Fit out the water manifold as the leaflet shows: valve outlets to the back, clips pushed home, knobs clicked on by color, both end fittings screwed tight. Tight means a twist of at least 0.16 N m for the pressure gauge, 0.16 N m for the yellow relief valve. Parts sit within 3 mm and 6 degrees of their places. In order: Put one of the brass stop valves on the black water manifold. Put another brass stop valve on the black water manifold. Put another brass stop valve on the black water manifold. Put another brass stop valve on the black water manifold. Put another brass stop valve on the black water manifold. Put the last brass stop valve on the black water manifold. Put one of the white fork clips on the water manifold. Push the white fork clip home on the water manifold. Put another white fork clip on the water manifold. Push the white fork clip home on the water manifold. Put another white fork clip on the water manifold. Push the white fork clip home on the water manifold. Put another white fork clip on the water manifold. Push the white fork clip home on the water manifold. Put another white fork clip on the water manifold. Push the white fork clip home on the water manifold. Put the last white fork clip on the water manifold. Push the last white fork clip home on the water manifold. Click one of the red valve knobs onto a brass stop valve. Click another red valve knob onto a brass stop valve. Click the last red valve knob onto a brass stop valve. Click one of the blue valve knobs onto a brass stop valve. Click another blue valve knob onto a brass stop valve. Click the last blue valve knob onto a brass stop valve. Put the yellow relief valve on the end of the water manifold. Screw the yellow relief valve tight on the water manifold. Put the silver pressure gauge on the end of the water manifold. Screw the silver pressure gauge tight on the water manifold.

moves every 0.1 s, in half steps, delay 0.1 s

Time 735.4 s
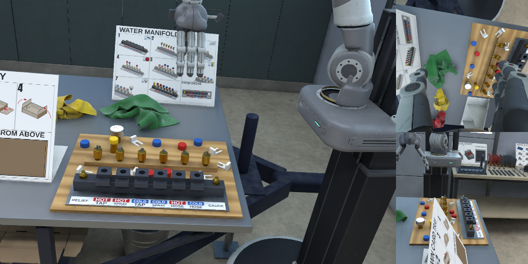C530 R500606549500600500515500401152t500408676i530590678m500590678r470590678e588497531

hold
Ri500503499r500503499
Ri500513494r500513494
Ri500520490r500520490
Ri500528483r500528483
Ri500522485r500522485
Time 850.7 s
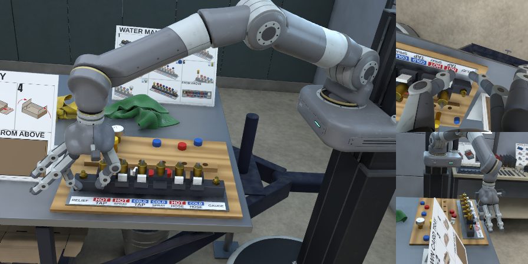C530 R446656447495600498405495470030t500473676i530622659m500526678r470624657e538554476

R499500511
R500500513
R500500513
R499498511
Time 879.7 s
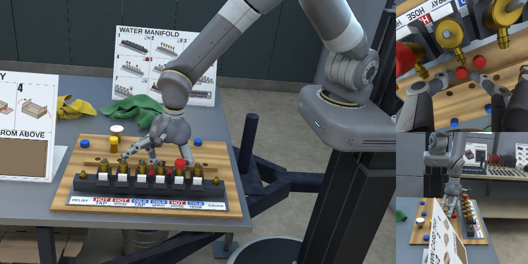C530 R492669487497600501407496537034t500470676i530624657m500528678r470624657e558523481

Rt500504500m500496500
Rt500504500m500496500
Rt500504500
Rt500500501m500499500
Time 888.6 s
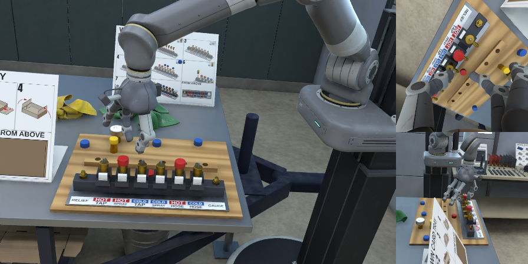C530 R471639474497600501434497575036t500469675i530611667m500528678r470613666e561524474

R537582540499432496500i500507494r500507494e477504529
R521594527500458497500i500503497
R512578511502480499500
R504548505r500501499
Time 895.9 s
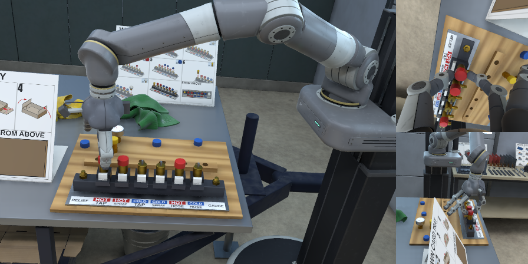C530 R451647465499600502469498595028t500470676i530624657m500521678r470624657e546548468

Rt500506499i500499500m500492497r500499501
Rt500518494i500496503m500475488r500496504
Rt500529488i500493506m500461478r500493506
R500504500t500530487i500492506m500458475r500492506
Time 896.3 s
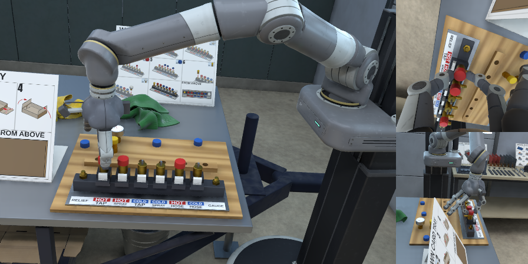C530 R451647465499600502469498595023t500471676i530623658m500517677r470624658e546548468

R500508500t500530487i500492506m500458475r500492506
R500510500i500492506r500492506
R502512499i500492505m500457475r500492505
R502518499t500528488i500492505r500492505
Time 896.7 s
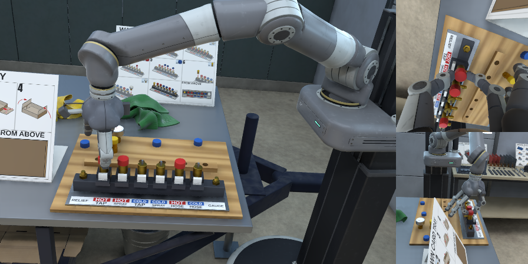C530 R451648465499600502469498595021t500474675i530614665m500517677r470614665e546549468

R499522498i500492505r500492505
R499524498i500492505r500492505
Rt500528488i500492505m500457475r500492505
R502516499i500492504r500491504
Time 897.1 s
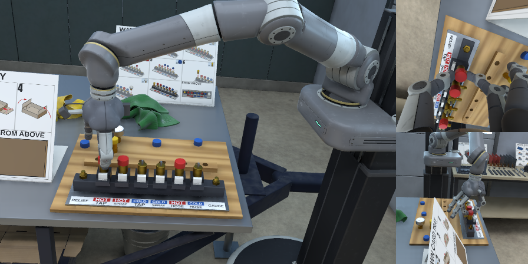C530 R451648465499600502469498595020t500474674i530604672m500518677r470604672e545549468

R502506499
R500500497
R500494497i500497501r500498501
R502494499
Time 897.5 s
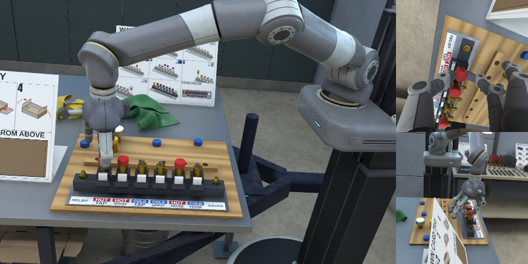C530 R451648465499600502469498595020t500474674i530597675m500518677r470595676e546549468

hold
hold
hold
R502498499498500504500t500518494m500472487
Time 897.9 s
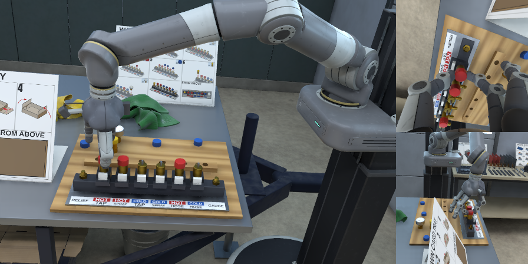C530 R451647465499600503469497595021t500474674i530594676m500518677r470594676e546548468

R502498499496500508500t500503499m500495498
Rt500499500m500501500
R500496500t500498500m500502500
R500484500t500497500m500502500
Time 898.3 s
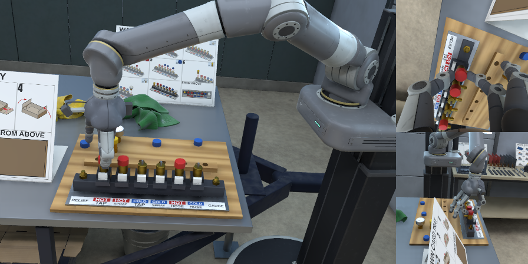C530 R451647465496600501469498595024t500473675i530594676m500520678r470594676e548546468

R502470503t500500499m500499500
R508458517500510500500t500495500i500507497m500506500r500507497
R516458536499524498500t500497501i500516491m500507500r500516491
R529474562499544498500t500498501i500517491m500507500r500517491
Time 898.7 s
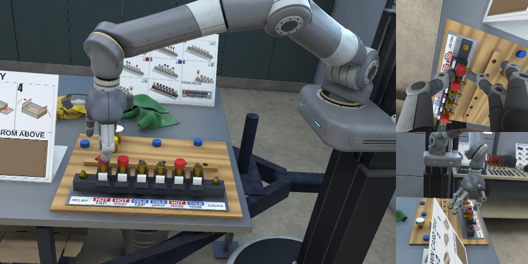C530 R452641466495600501472498596028t500471674i530596676m500522678r470595676e549543468

R542490584500560497500t500500501i500516490m500504500r500516490
R549498599500570497500i500514491r500514490
R551502605500574497500i500512491r500512491e519480498
R553506608500576497500i500508493r500509493e513488497
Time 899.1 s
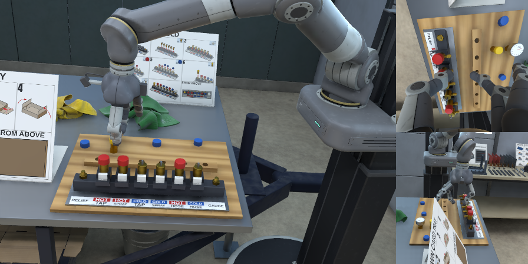C530 R460638483497600502515499599037t500468676i530616664m500529678r470615664e554535469

R552514607500576497500i500504496e504496499
R550538608499576498500i500502498e490512500
R549564607499574498500i500503497
R547584601500568497500i500503497
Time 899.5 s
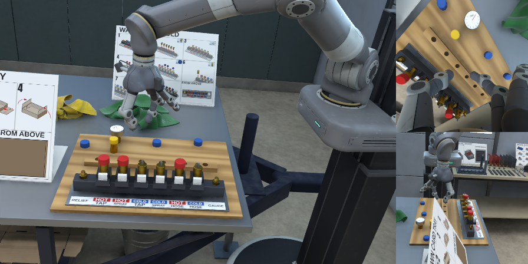C530 R472642507499600501567500574037t500469676i530620661m500529678r470624657e555534469

R543588589500562497500i500505496
R531570565500546500500i500503497
R520542541500528500500
R511518517i500505496
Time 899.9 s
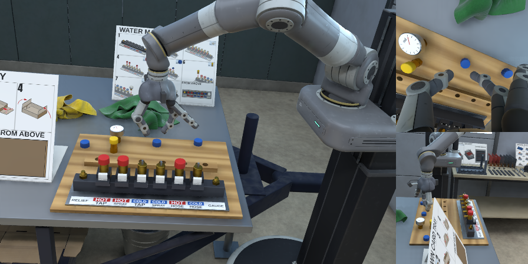C530 R480660526501600500593499536037t500469676i530621660m500529678r470624657e547543471

Ri500503497
R500500500503500500500
Ri500505496
R500500500500500500500i500503497
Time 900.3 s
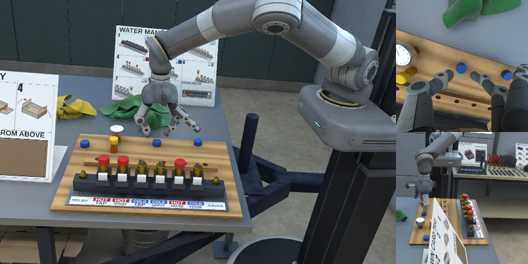C530 R482662529501600501595499531037t500469676i530620661m500529678r470624657e546545471

R500502500
R499514498i500505496
R499526498499498498500i500503497
R499532498
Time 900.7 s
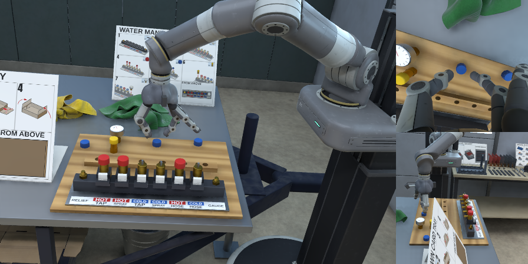C530 R482663528501600501595499531037t500469676i530620662m500529678r470624657e546545471

R500532500t500504500i500504497m500496500
R501522502m500495500
R500508500t500504500
R500502500t500504500m500495500
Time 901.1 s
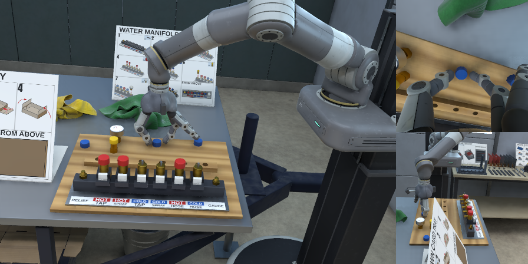C530 R482670528502600500595498532032t500471676i530622659m500526678r470624657e543549472

Rt500504500m500495500
R500500500t500504500m500495500
Rt500502500m500497499
Rt500506498i500495504m500489496r500497502
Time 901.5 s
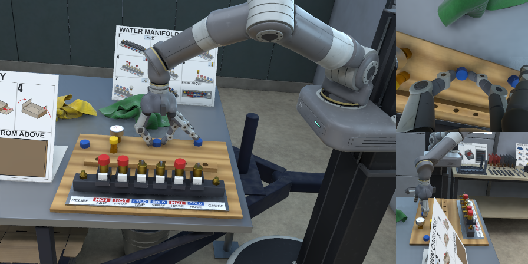C530 R482670528502600500595498532025t500474676i530625657m500523679r470624657e543549472

Rt500511496i500493506m500482493r500493506
R500498500t500513495i500493506m500480492r500492506
R500484500t500514495i500492506m500480492r500492506
R500464497500498500500i500492506r500492506
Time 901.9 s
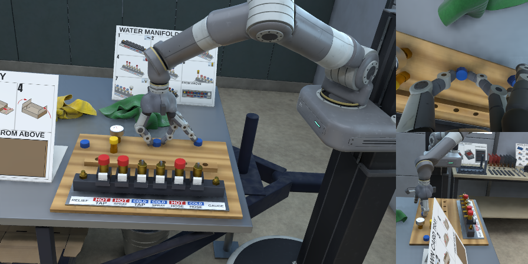C530 R482669528502600500595498532023t500475675i530618663m500521678r470617663e543549472

R502432480500488500500t500513496i500492506r500492505
R505406458500474500500i500492505r500492505
R509396424500454500500i500492505r500492505
R513404398502438499500i500492505r500492505
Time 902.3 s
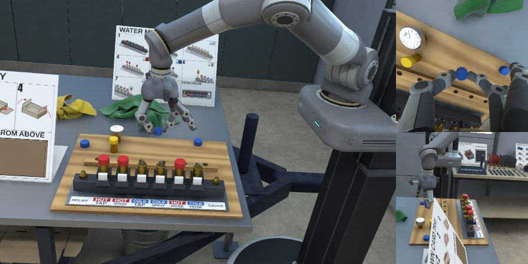C530 R482653522501600500589499545022t500476675i530608670m500521678r470608669e550539470

R513430382500428497500i500492505r500492505
R514458376499424498500r500493504
R513482375499424498500e551474480
R514496376500424500500
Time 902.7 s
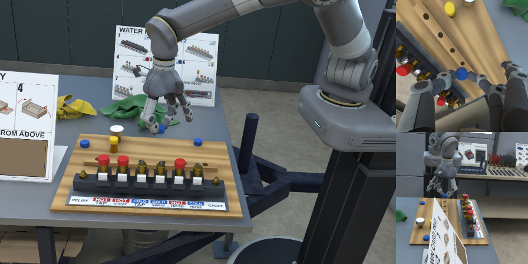C530 R485639496501600501552499585022t500476675i530600675m500521678r470599675e566525467

R513502382500428500500
R512500396499436498500
R509506424499454498500
R505514452497472500500
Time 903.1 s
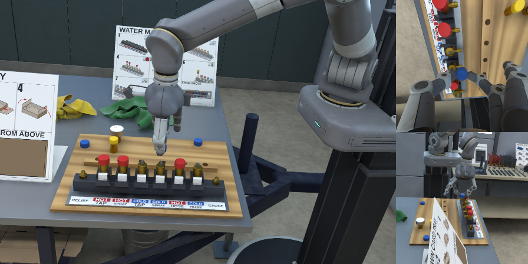C530 R488640472500600502503498600022t500476675i530599675m500521678r470598676e574523463

R503510478498488501500
R500502497
hold
R501500502499500498500
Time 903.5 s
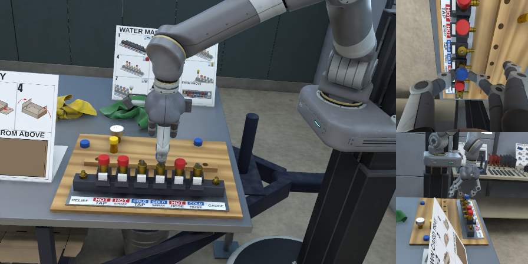C530 R489641467500600501494499600022t500476675i530599675m500521678r470598676e575523462

R500500500
hold
hold
R501506502497500500500
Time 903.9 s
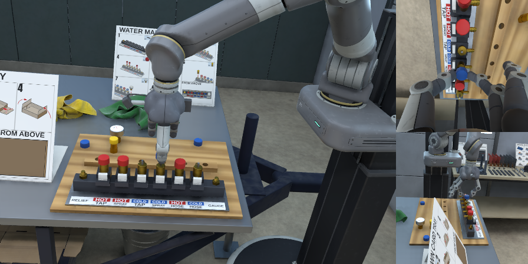C530 R489641467500600501494499600022t500476675i530599675m500521678r470598676e574523462

R501510502496500498500
R501510502495500497500
R502510499492500496500
R502510499
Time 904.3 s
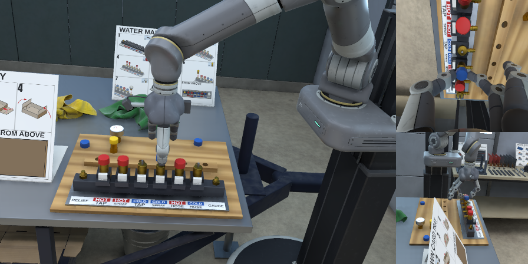C530 R489643467502600498494503600022t500476675i530599675m500521678r470598676e572523463

R500510500
R500512500
R500512500
R501510502
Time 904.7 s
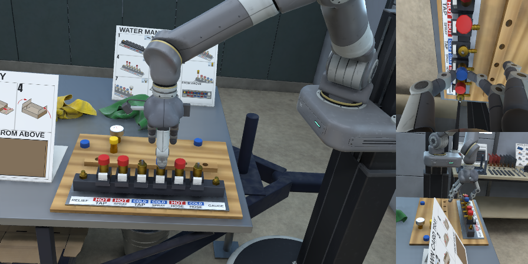C530 R489646467503600496494504600022t500476675i530599675m500521678r470598676e571524464

R501508502
R500508500
hold
R500500500
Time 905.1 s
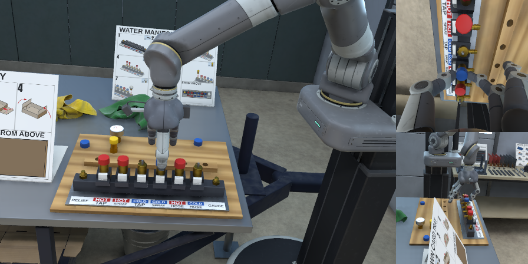C530 R489647467503600496494504600022t500475675i530599675m500521677r470598676e570525464

hold
hold
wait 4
R501502502
R501504502
